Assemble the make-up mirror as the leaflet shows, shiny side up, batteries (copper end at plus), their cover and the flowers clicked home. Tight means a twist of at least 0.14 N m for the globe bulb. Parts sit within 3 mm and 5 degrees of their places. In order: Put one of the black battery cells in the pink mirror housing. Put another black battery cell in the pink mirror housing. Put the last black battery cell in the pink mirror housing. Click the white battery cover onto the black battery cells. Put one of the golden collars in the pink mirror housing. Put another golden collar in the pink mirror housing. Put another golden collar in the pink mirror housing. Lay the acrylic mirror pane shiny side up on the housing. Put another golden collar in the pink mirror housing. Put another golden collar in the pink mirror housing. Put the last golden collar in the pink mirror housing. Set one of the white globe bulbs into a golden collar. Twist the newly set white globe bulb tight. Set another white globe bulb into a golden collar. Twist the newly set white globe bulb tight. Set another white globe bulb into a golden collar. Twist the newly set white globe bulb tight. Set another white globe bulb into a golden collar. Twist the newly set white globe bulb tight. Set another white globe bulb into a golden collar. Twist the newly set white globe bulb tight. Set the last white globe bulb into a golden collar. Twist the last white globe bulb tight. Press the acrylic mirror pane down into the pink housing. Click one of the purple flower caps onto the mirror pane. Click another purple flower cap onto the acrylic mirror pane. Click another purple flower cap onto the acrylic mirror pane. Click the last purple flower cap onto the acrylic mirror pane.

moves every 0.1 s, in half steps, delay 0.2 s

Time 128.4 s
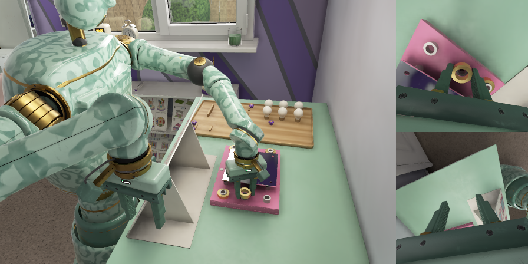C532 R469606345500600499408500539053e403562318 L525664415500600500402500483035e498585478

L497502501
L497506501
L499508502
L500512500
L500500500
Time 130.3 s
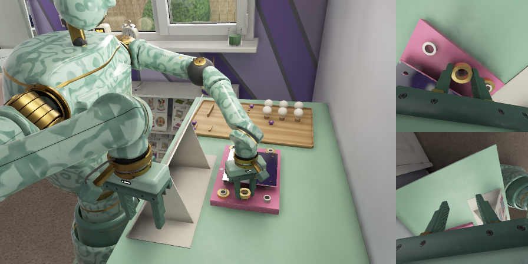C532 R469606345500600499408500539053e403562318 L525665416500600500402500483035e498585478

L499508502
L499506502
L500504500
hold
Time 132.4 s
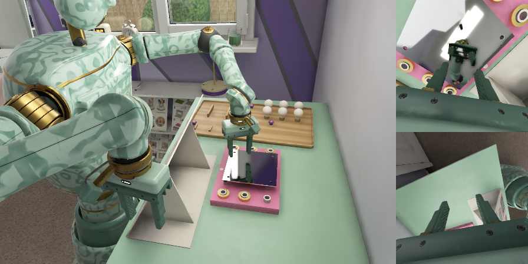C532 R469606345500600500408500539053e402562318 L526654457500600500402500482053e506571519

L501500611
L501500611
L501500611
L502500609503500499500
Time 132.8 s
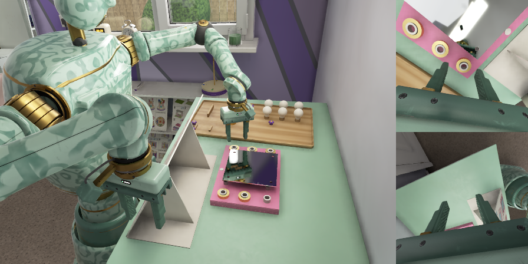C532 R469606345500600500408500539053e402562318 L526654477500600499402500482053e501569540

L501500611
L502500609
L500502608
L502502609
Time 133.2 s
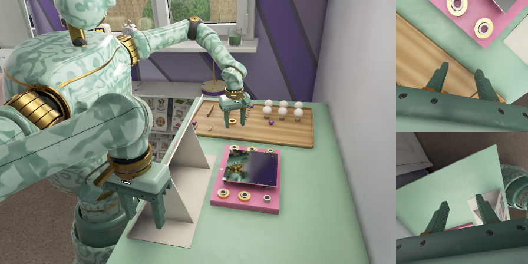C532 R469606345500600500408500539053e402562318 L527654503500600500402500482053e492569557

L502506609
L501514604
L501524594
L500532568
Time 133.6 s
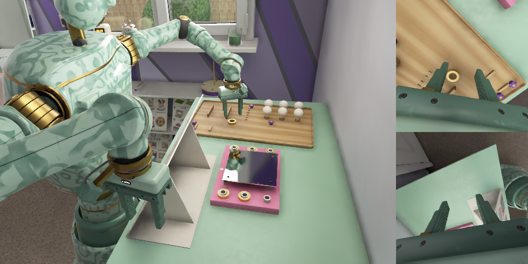C532 R469606345500600500408500539053e402562318 L527655526500600499402500482053e480570571

L500534536
L501522515
L501508503
hold
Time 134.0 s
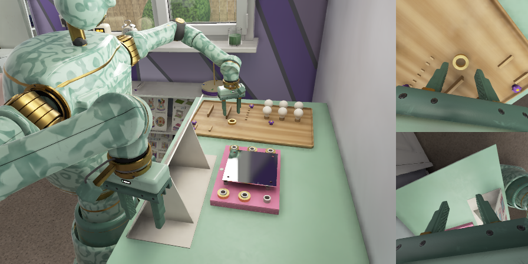C532 R469606345500600499408500539053e402562318 L527661538499600500402499482053e474573576

hold
L500514500
L501530498
L501538498
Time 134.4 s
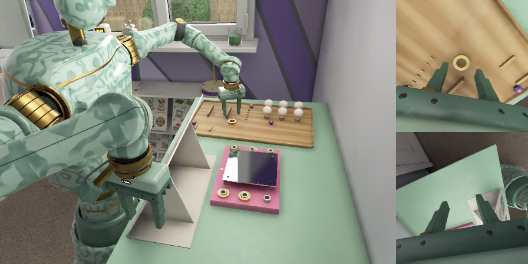C532 R469606345500600499408500539053e403562318 L527662538500600500402500482053e474573576

L501538498501500498500
L500530500
L499522502
L500510500
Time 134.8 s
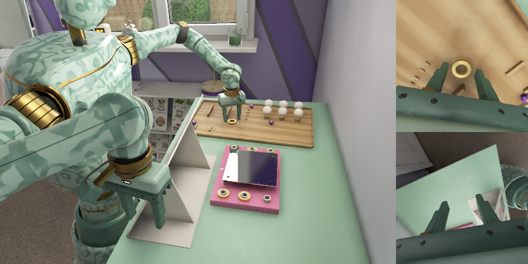C532 R469606345500600499408500539053e403562318 L528669538500600500402500482053e477576574

hold
hold
L500498500500500500460
L499500502500500500460
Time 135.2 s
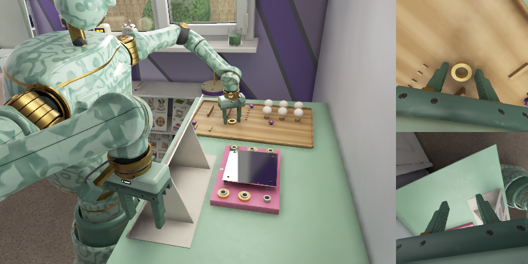C532 R469606345500600499408500539053e403562318 L528672538500600500402500483053e478577573

L499500502500500500464
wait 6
L500502500
hold
hold
L500480500
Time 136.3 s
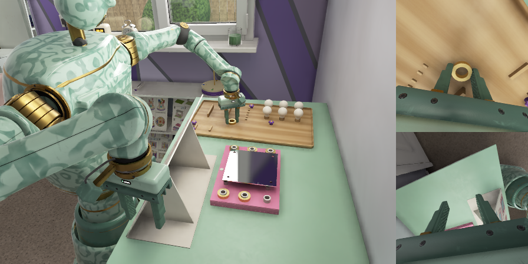C532 R469606345500600499408500539053e403562318 L528672538500600500402500482036e478577573

L501454498
L502428484500498500500
L501420462500496500500
L505432432500494500500
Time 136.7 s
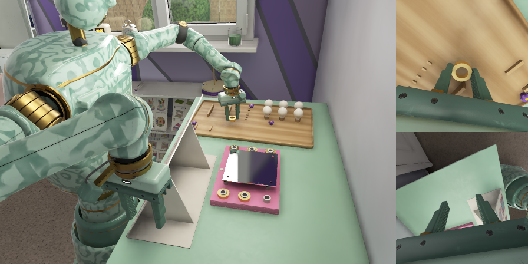C532 R469606345500600499408500539053e403562318 L528666537500600500402500482036e476576574

L509454408499492502500
L509476397499490502500
L508490393499490502500
L508496393498490499500e557494435
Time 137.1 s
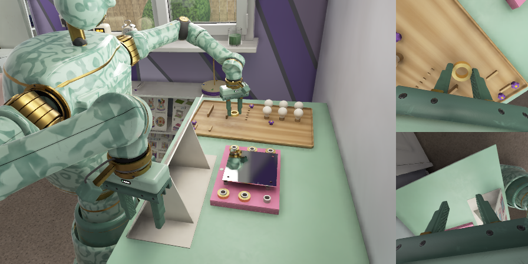C532 R469606345500600499408500539053e403562318 L529653522500600500403500477036e480571571

L510498393498490499500e555494428
L510498393498488499500
L509500391499488502500
L509500391500490500500
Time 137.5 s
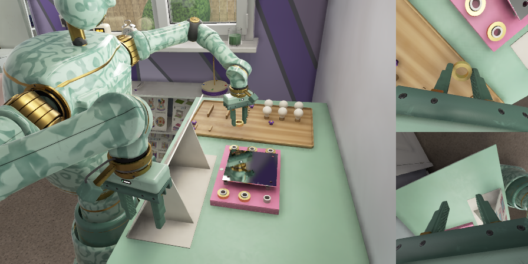C532 R469606345500600499408500539053e403561318 L532653500500600500405500470036e492570557

L511498391498490499500
L510498393498488499500
L510498393498488499500
L509498395498490499500
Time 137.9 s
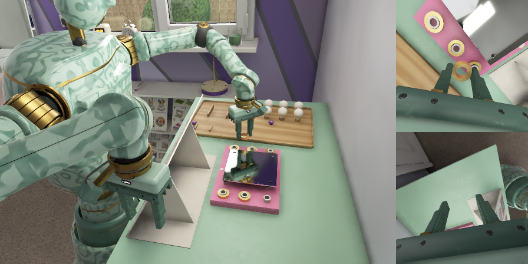C532 R469606345500600499408500539053e403561318 L534653476500600500408500462036e501571539

L510498393500490500500
L510500393500490500500
L511500391498490499500
L511498396498492499500
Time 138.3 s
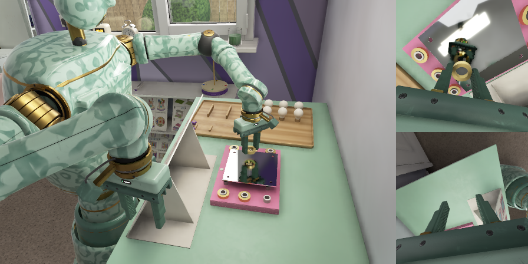C532 R469606345500600499408500539053e403561318 L536653454499600501411500454036e506574519

L509498401
L506498422499498497500
L506500447
L505500474
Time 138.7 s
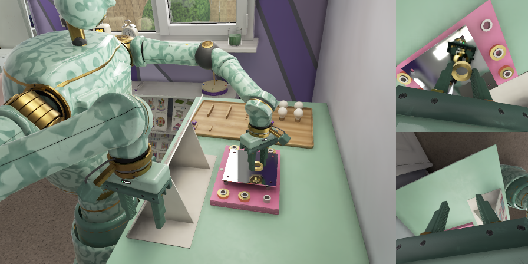C532 R469606345500600499408500539053e403561318 L538653432499600500413499450036e504577496

hold
hold
hold
hold
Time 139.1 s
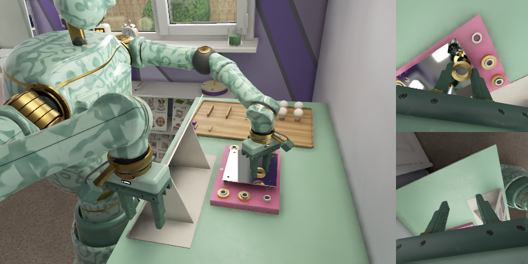C532 R469606345500600499408500539053e403561318 L538653427500600500413500450036e502579487

hold
L501498503
hold
L502498501
L500498500
hold
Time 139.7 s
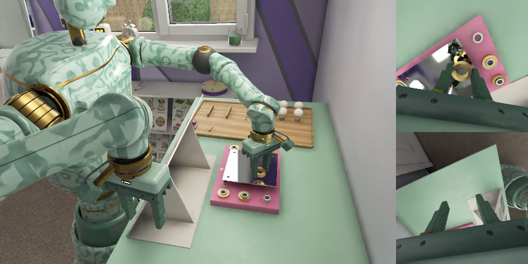C532 R469606345500600499408500539053e402561318 L539653427500600500413500450036e502579488

B500501499
B502507491
B505519475
B508532458
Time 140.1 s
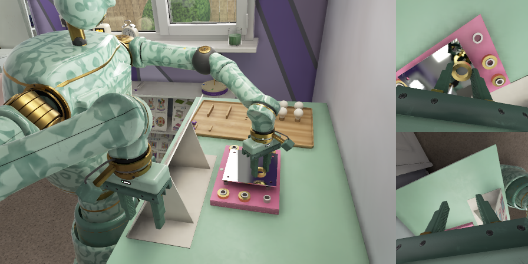C532 R469606345500600500408500539053e402561318 L539653427500600500413500450036e502579488

B511543445
B514550436
B515552432
B515549434
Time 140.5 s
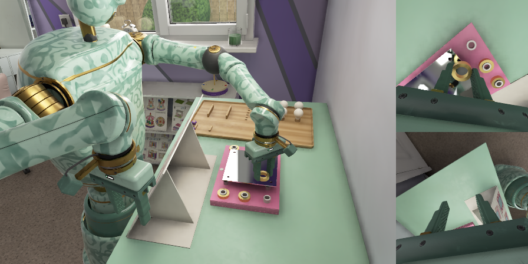C532 R460606349500600500414500551053e393561328 L541653421500600500408500462036e510579487

B512543443
B509534455
B505521473
hold
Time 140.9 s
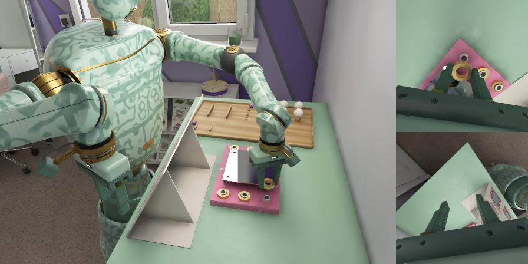C532 R451606357499600500425500566053e380561349 L542653413500600500402500479036e525579482

hold
hold
hold
hold
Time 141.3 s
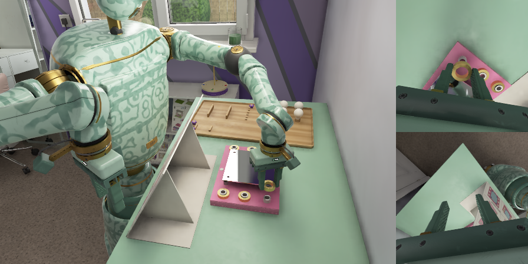C532 R449606358500600500427500568053e377561355 L542653411500600500402500482036e528579481

hold
hold
L496510498
L494522496
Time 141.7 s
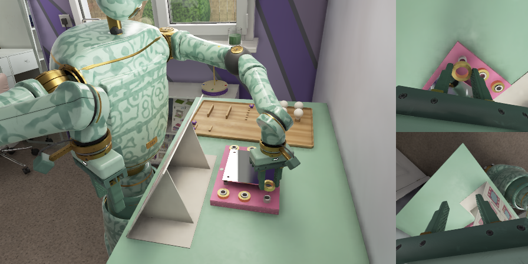C532 R449606358499600500427500568053e377561355 L542653412500600499402500482036e528579481

L496530498
L498528500
L500518500
hold
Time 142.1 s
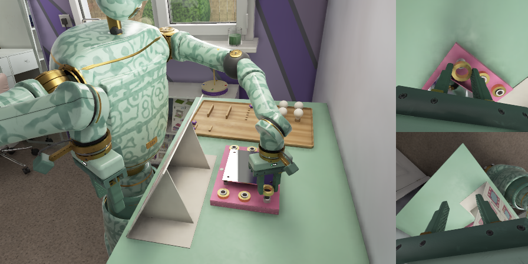C532 R449606358499600500427500568053e377561355 L542658411500600500402500482036e527582480

hold
hold
hold
L502506504486500498500
L502514506472500494500
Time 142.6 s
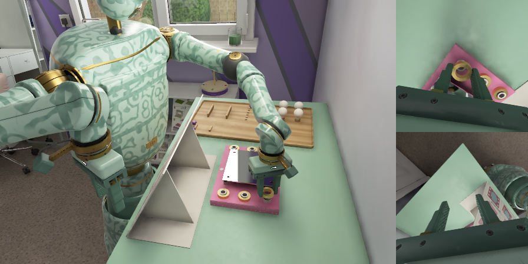C532 R449606358499600500427500568053e377561355 L542659411500600499402500482036e526583480

L500516508472500496500
L498514504480500498500
L498508498
L500504496
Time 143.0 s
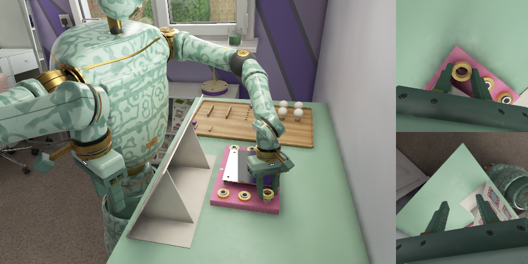C532 R449606358499600500427500568053e377561355 L542662412503599484402500483036e533584489

L502504496506500500500
L500508500512500502500
L498512500520500504500
L498514502524500504500
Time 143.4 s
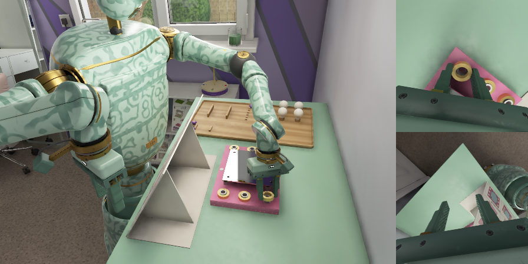C532 R449606358499600500427500568053e377561355 L542664411503599484402500483036e533586489

L498514500520500502500
L498512502512500502500
L498508502
L500504502502500500500
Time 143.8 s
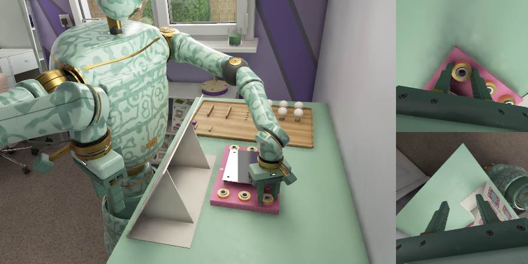C532 R449606358499600500427500568053e377561355 L542667411500600499402500482035e526587480

hold
hold
L500500502500500500513
L498494502
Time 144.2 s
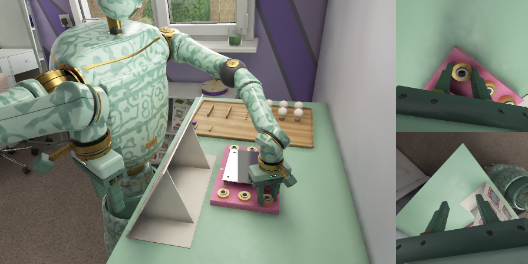C532 R449606358499600500427500568053e377561355 L542667411500600500402500483035e524588478

L498476502
L502454506
L512444526
L522448550500498502511
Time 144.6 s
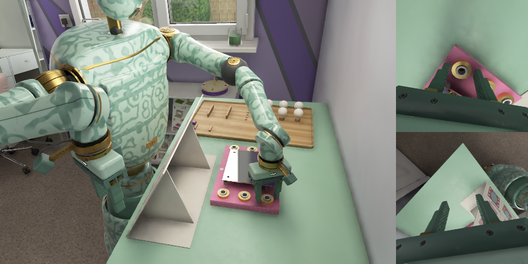C532 R449606358499600500427500568053e377561355 L542664411500600500402501483048e525587478

L535462576
L543476592500496500500
L547488602500494500500
L545496602500494500500
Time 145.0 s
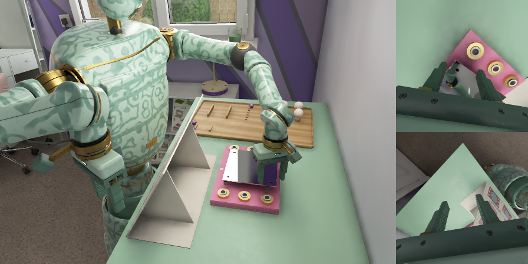C532 R449606358499600500427500568053e377561355 L547655423500600500402500481059e534578489

L547498604500494500500
L547500602500494500500
L547500602502494502500
L547498602502494502500
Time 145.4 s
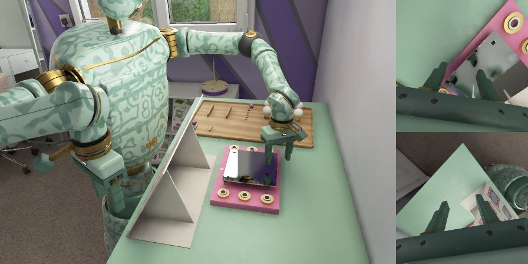C532 R449606358499600500427500568053e377561355 L556654442501600500403500478059e543575510

L547498602500492500500
L547500602500492500500
L547500602500494500500
L547500600502494500500
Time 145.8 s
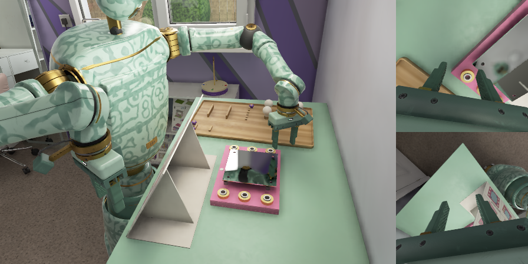C532 R449606358499600500427500568053e377561355 L566654463500600500404500473059e545573529

L547500602502494500500
L545500600500492500500
L547500602500492498500
L547500602500494498500
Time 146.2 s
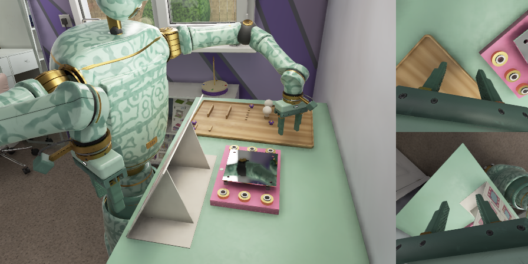C532 R449606358499600500427500568053e377561355 L577654487499600500405499468059e544573545

L547500602502494500500
L547500602502494500500
L547500600500494500500
L547500602500492498500
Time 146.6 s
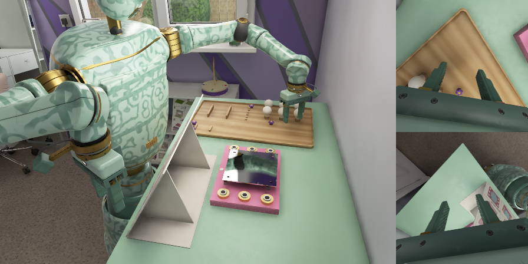C532 R449606358499600500427500568053e377561355 L587654508500600500407500463059e540574557

L547498602
L547498602502494500500
L545500598500496500500
L543500594
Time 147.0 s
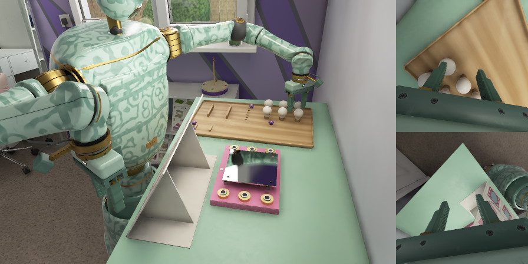C532 R449606358499600500427500568053e377561355 L597654529500600500409500459059e537575564

L535500576502498498500
L522500552
L512498526
hold
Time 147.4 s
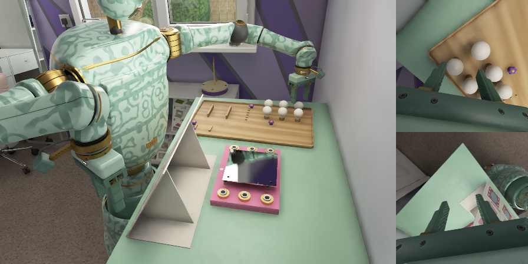C532 R449606358499600500427500568053e377561355 L605654547499600500410499457059e537577564

L500500500
hold
hold
hold
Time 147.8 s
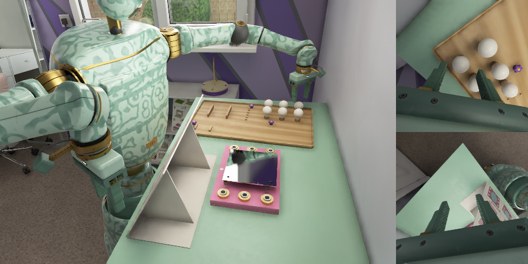C532 R449606358499600500427500568053e377561355 L606654549500600500410500457059e538578563

hold
L498500500
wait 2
L498498500
hold
L500506502
L500522506
L500534506
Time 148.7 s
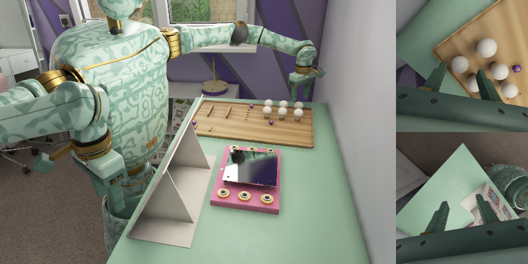C532 R449606358499600500427500568053e377561355 L606654549500600500410500457059e538577563

L500538504
L500534504
L500526502
L498516500
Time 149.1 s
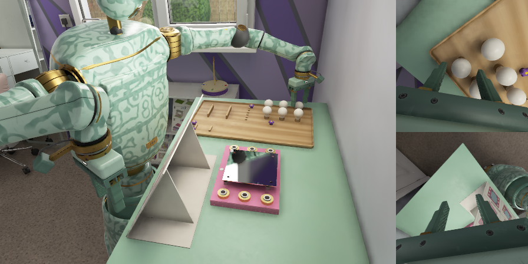C532 R449606358499600500427500568053e377561355 L606661550500600500410500457059e538581561

hold
hold
L500498502
L500498502498500500460
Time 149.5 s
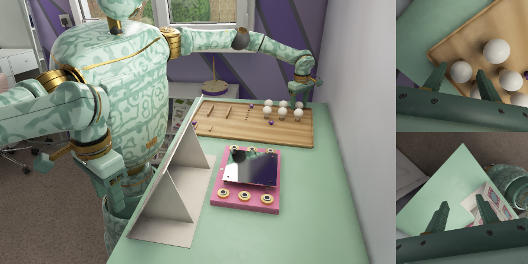C532 R449606358499600500427500568053e377561355 L605664550500600500410500457059e539583560

L500500500498500500460
L500500500500500500460
hold
hold
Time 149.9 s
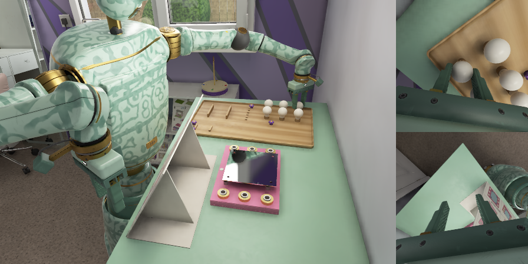C532 R449606358499600500427500568053e377561355 L606664550500600500410499457038e538583560

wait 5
L498478500
L494454500e494466522
L482434494500492500500
L466428484500482502500
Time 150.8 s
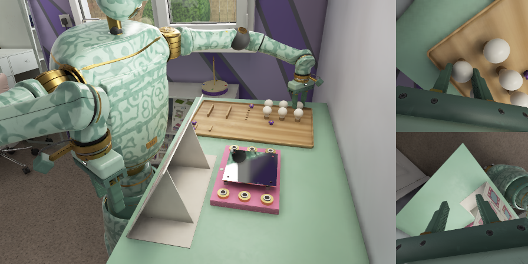C532 R449606358499600500427500568053e377561355 L606663550500600500410500457038e538582561

L442438472498462502500
L418456463498444502500
L404476457498430504500
L400488453498424504500
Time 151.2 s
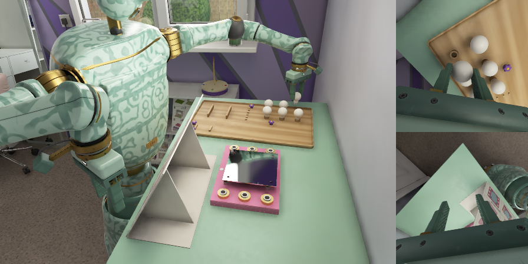C532 R449606358499600500427500568053e377561355 L599649547500600500417500445038e533573571

L402496451500420504500
L402498449500420504500
L404500445500420504500
L408502439498420504500
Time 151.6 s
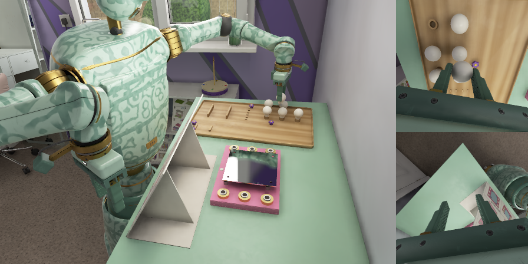C532 R449606358499600500427500568053e377561355 L579646537501600500456500410038e524573583

L412500433498420504500
L414500429500420504500
L419500425500420502500e528492470
L423502419500420502500e538490458
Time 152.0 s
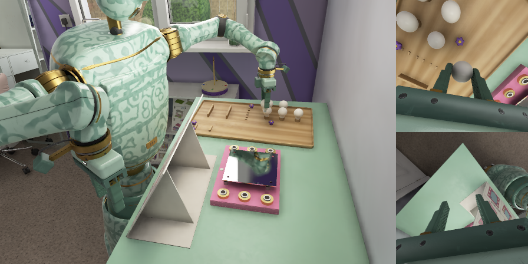C532 R449606358499600500427500568053e377561355 L562646526501600500505500400038e522574585

L429500414498420502500e544494446
L431500410498420504500e550496432
L435500408498422504500e551500420
L437502408500428504500e549510412
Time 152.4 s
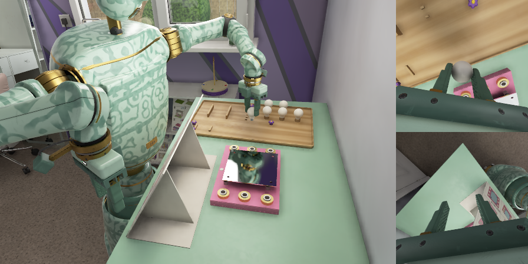C532 R449606358499600500427500568053e377561355 L544646508501600500565500424038e529573577

L439508408500442502500e545516406
L443512412498460502500e537518404
L458520434498480502500
L472522458
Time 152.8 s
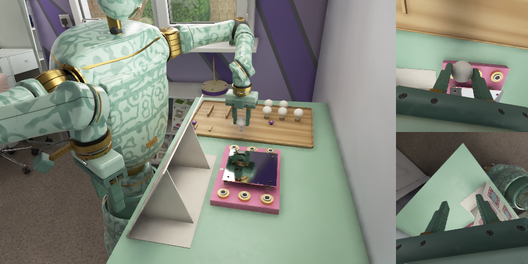C532 R449606358499600500427500568053e377561355 L532646492500600501592500461038e539574559

L486516480
hold
hold
hold
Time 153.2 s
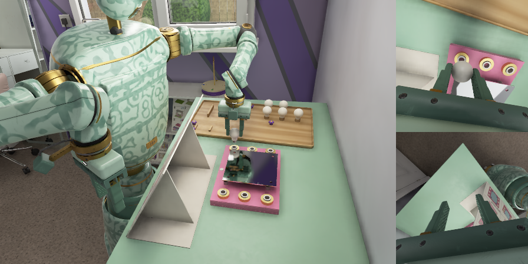C532 R449606358499600500427500568053e377561355 L524650480500600500597500474038e543578548

L500516500
L498534498
L496536498
L498526498
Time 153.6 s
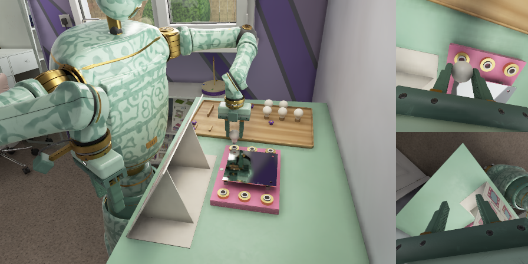C532 R449606358499600500427500568053e377561355 L524653479500600500596500474038e543578547

L498514500
L500506500500504500500
L500504500500524500500
L500504500500552498500
